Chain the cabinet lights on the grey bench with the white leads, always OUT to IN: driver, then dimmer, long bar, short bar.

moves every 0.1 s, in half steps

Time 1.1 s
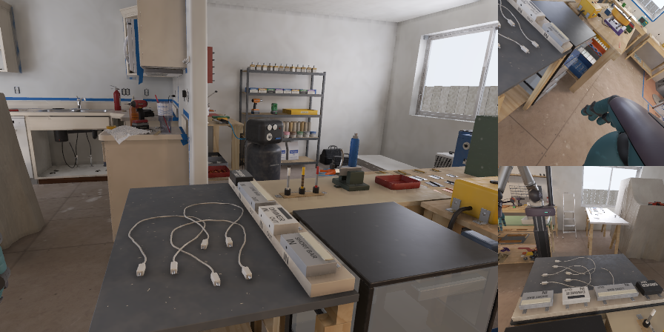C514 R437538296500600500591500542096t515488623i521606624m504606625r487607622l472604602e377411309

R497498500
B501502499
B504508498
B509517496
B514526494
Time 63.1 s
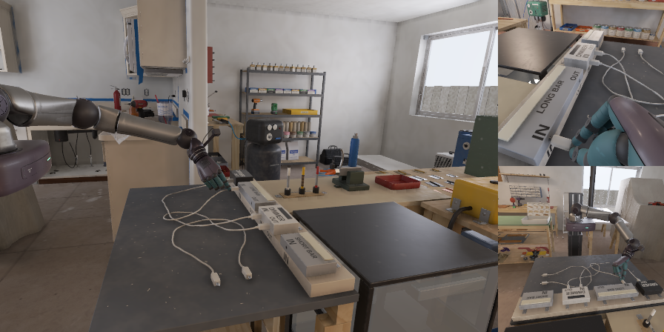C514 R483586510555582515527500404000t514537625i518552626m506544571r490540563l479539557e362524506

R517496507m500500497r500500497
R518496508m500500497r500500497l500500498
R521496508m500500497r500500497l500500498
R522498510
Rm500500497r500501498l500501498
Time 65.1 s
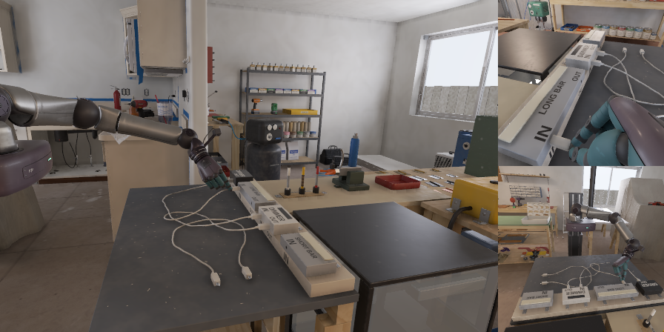C514 R483586510555582516527500404000t514537625i518552626m506545563r490542556l478542551e362524506

Rt502507497i500497498m500499505r500498502l500500502
R495498497t501490499i499516501m500499509r500498505l501497505
Rt501485499i499520499m500501507r500498509l501497507
Rt499483499i498520499m500498505
Rt499491500i499509499m500499504l500500504
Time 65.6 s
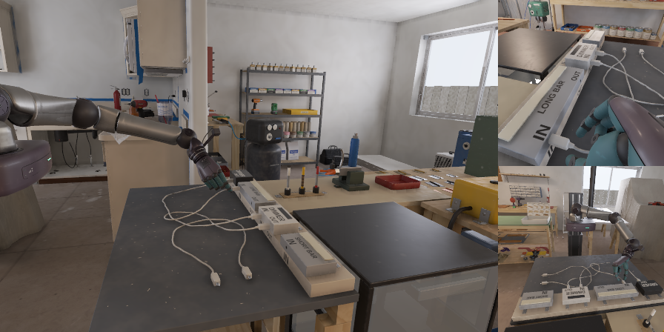C514 R483586511555582516528500404019t515523624i515570625m506544572r490540565l479539558e361523506

Rt500497500m500500502
Rm500501501
R498490491t500501500
R494476481500502500500
R493462458500508500500
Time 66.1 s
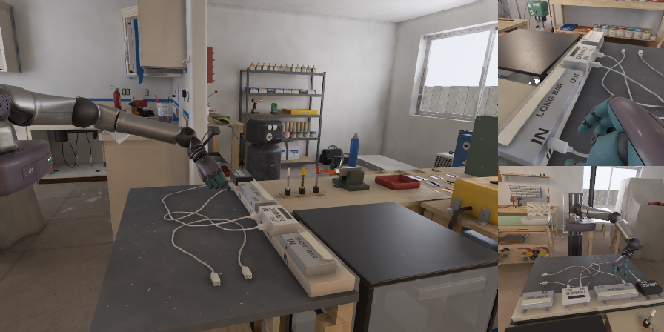C514 R482584509555582516527500404023t515521624i515573625m506544574r490540566l478539560e361523506

R491454430500520500500
R495456398500532500500
R496462375500544500500
R498470360500552500500
R500478353500556500500
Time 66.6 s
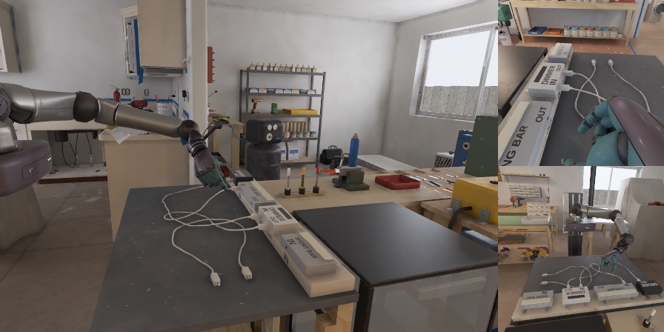C514 R482577486557582501501500400023t515521624i515573625m506544574r490540566l478539560e362518507

R503484350500558500500
R503488350500556500500
R506492350500556500500
R505494349500556500500
R506498350500558500500
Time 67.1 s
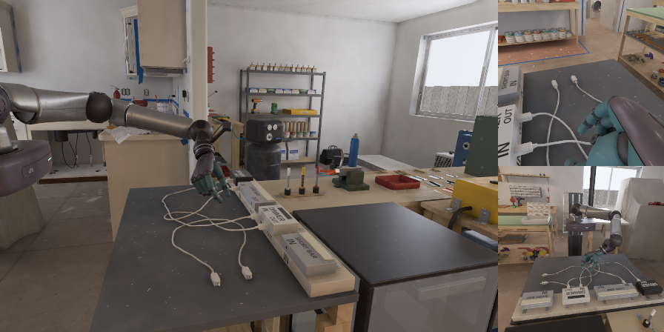C514 R483575455553582478462500408023t515521624i515573625m506544574r490540566l478539560e376518504

R506502350500558500500
R506504350500558500500
R507508349500556500500
R509510350500556500500
R510516349500556500500
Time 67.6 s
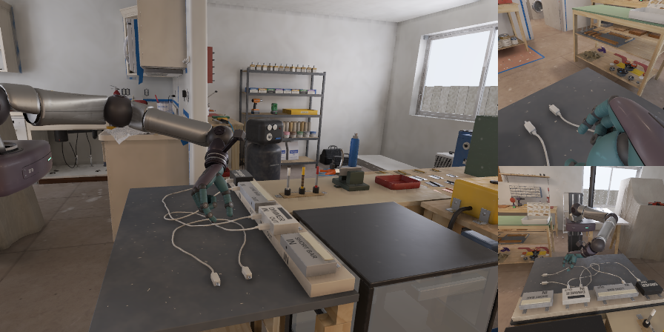C514 R484576427542582461431500428023t515521624i515573625m506544574r490540566l478539560e397520494

R509520353500556500500
R510526357500554500500
R507532376500548500500
R506540404500540500500
R502538436500528500500
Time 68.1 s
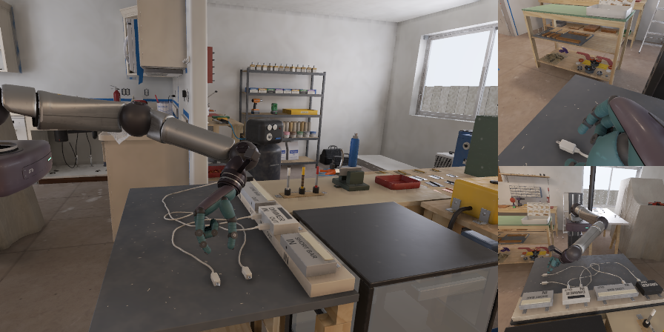C514 R485582399524582448409500458023t515521624i515573625m506544574r490540566l478539560e418523475

R500524467
hold
hold
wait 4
R500500500
hold
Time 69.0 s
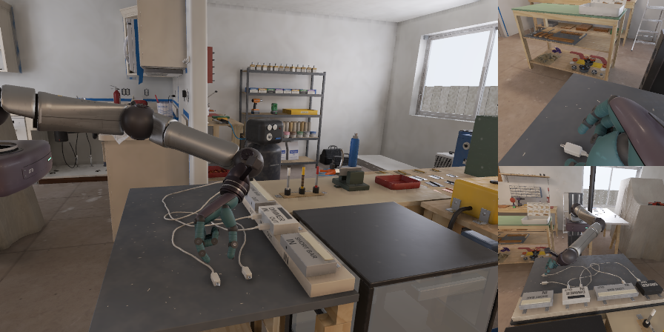C514 R486585395521582446407500464023t515521624i515573625m506544574r490540566l478539560e421525470

hold
hold
R488522492t500504500i500496500
R480544486500502500500
R480554486t500504500
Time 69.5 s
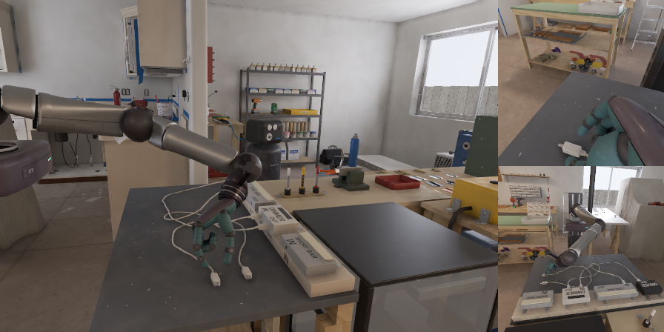C514 R484589394520582446407500464018t515524624i515570625m506544574r490540566l478539560e421527470

R489546491t500504500i500497500
R495530497i500497500
R499518499t500503500i500497500
Rt500504500i500497500
Ri500496500
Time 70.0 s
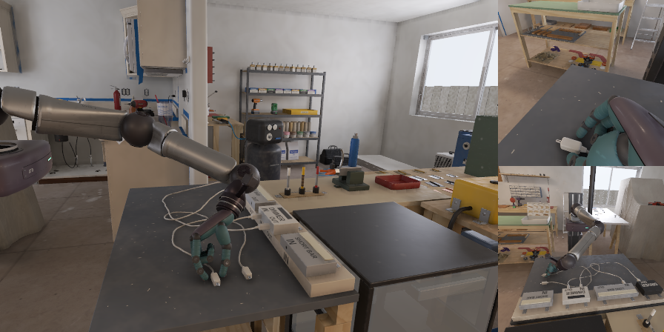C514 R483595394520582446406500465011t515530624i515566625m506544574r490540566l478539560e421530469

Rt500504500
Rt500503500i500496500
Rt500504500i500496500
Ri500496500
Rt499504500i500496500
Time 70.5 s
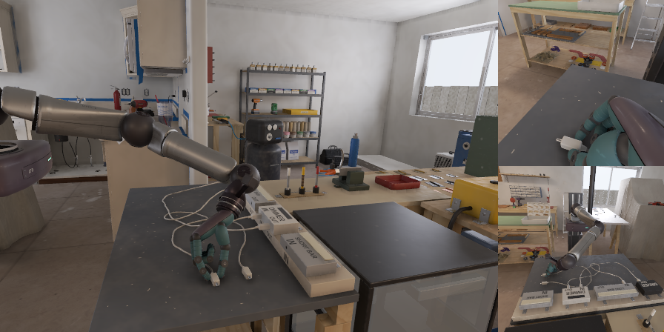C514 R483595394520582446407500465004t515534624i515561625m506544574r490540566l478539560e421530469

Rt499500500i500499500
Rt500507498i501493498m500500499r500500499l500500499
Rt501514495i502486495m500500497r500500497l501500497
Rt502518493i503483493
Rm500500497r500500497l501501497
R497494500t502517494i503483494m500500497r500500497
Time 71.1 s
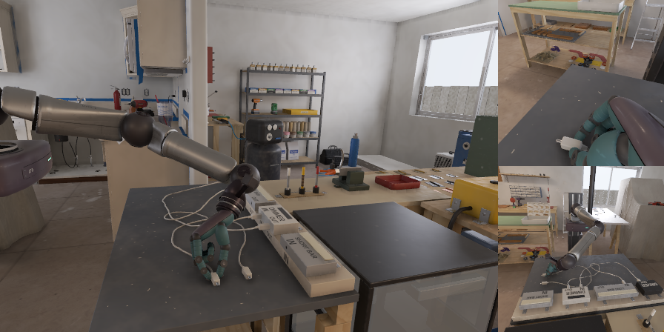C514 R483595394520582446406500465001t515536624i516559625m506544571r490540563l479539557e421530469

R497484500m500500497l500500498
R497468511501492499500m500500497r500500497l500500498
R497452527501482499500
R495442555500468500500m500500497r500501497l500501498
R494438583500456500500
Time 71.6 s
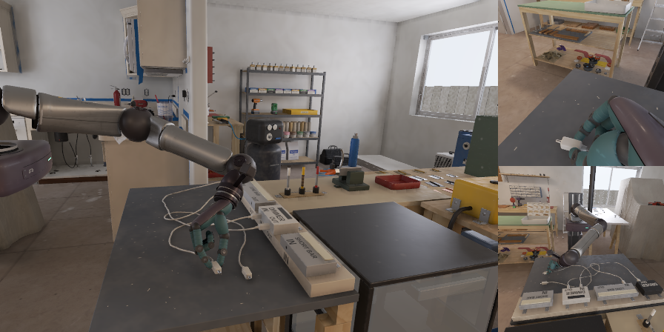C514 R483588397525582449410501457001t515536624i516559625m507544567r490540559l479540554e417526475

R492446606499446501500t503518494m500500497l500501498
R493456621500440500500
R494468626500438500500m500501498r500501499l500501498
R497476629499438499500
R498484627499438499500
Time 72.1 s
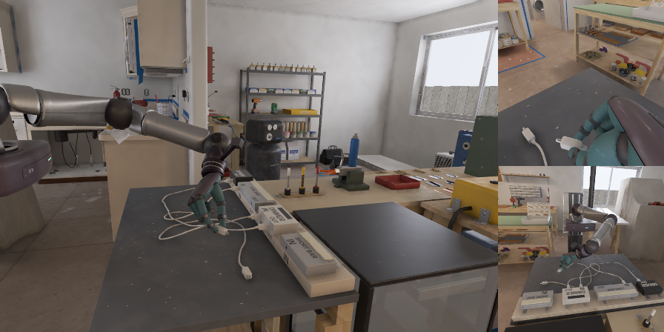C514 R483580422544582463435500424001t515536624i516559625m507545563r490541557l478542551e396521494

R501490628499438499500r499501499
R504496628500438500500
R505500626500438500500
R509506628500438500500
R512512625500438500500
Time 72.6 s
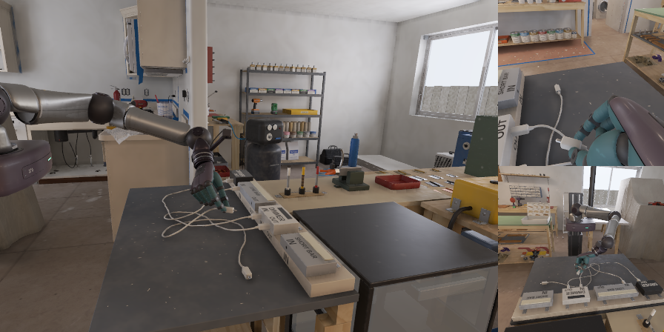C514 R484579447555582482469500405001t515536624i516559625m507545563r490542556l478542551e377519503

R518518620500440500500
R525524609500444500500
R530526588501452499500
R530528561501462499500
R525524534501474499500
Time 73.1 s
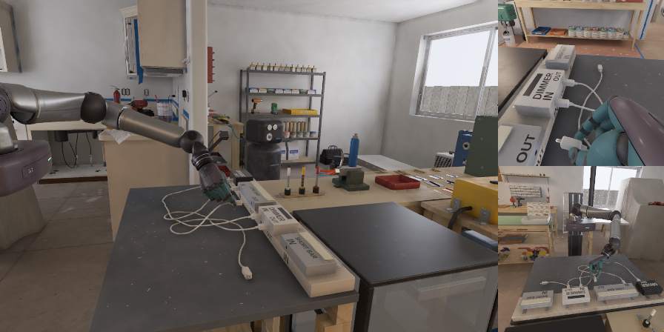C514 R490584472557582506511500401001t515536624i516559625m507545563r490542556l478542551e370519505

R516514515
R505506503500494500500
hold
hold
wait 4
R499496496
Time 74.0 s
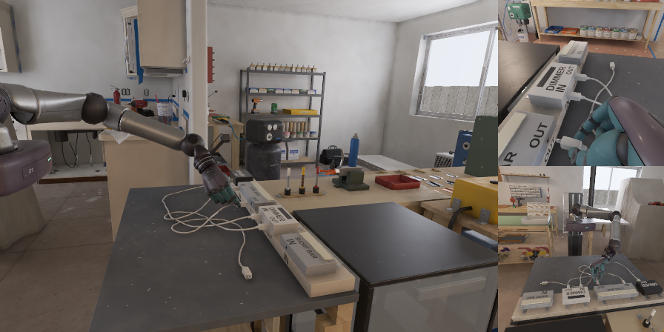C514 R492586475557582510518500402001t515536624i516559625m507545563r490542556l478542551e371519505

hold
hold
hold
R504498502500494503500
R511498503500488503500
R514498504500488503500
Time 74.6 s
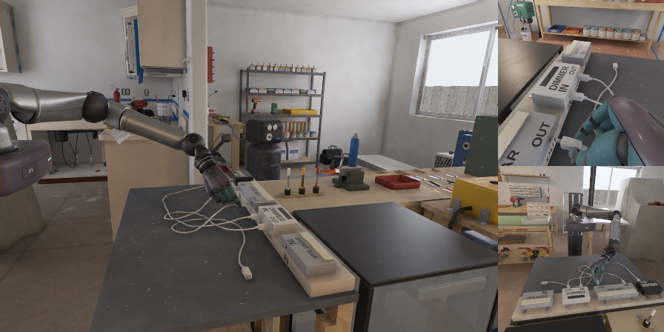C514 R493586475556582511520500402001t515536624i516559625m507545563r490542556l478542551e372518505

R515498502
R511498503
R510498502
R508498500
R508498500
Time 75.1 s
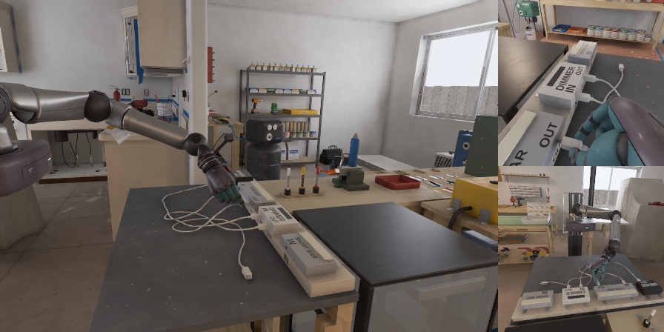C514 R495586476555583513523500403001t515536624i516560625m507545563r490542556l478542551e374517504

R510500502
R511500503t504517494r500501500
R514500504
R515498505
R515498508
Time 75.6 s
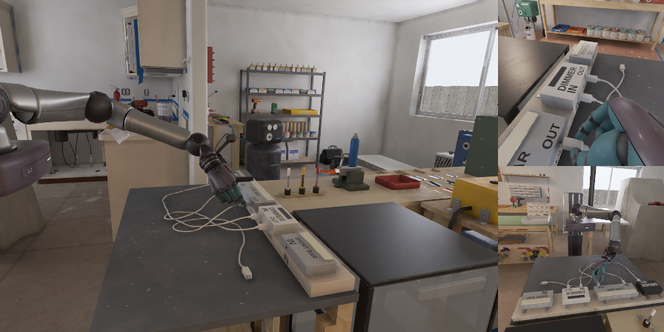C514 R497586476555583512523500403001t513537624i516560625m507545563r490543556l478542551e376518504

R515498508
Rt508516494i503482493
hold
hold
R501498501
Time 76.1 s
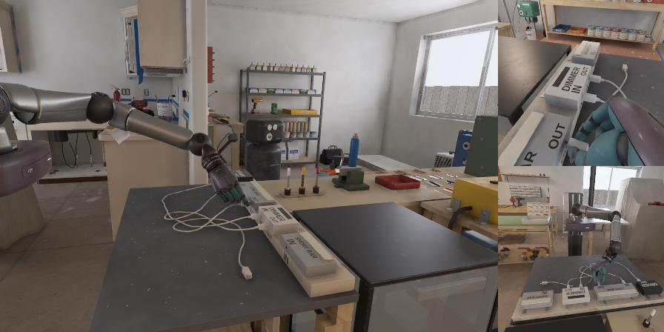C514 R498586477555583513523500403001t517536624i516559625m507545563r490543556l478542551e377519503

Rt502517494i503483493
hold
hold
hold
R501498499t502514495i503485495
R499498499t501506498i501494498
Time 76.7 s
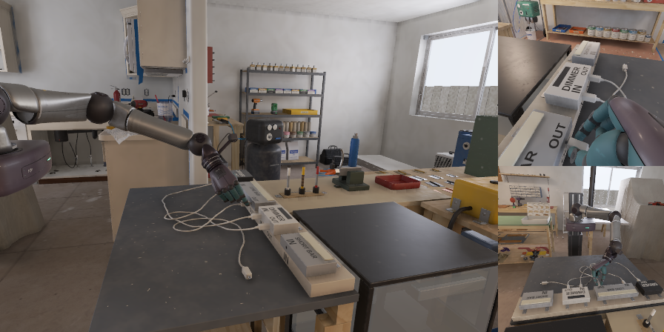C514 R498586477555583513523500403001t517536624i516560625m507545563r490543556l478542551e377519503

R497498497t500499500i500501500
R495500497t500497500i499503500
R489502494500498500500t500496500i500503500
R479504492501496499500
R468506488501494499500t500497500i500501500m500500502r500499502l500499501
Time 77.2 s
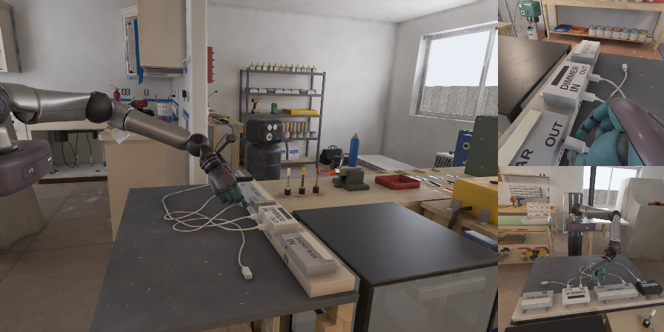C514 R496586477555582514524500403008t517532624i516564625m507545563r490543556l478542551e376518504

R463506485501492499500t499497500m500498506r500500504l501497503
R471506488m500499504r500499503l500498504
Rm500498505r500498506l501498504
Rm500498504l501499505
R497500497i499501500m500499504r500501503l501500504
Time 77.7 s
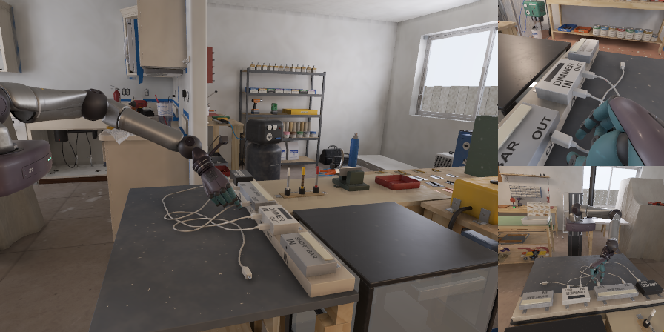C514 R492587475555582516527500404009t516530624i515564625m507542571r490540563l479539557e372516505

Rr500500502l500501503
Rm500501502r500500502l500500502
Rt499504500i500495500m499501503r500499502
R500498500500500497500
Ri501494500
R501496499t500503500i501494500
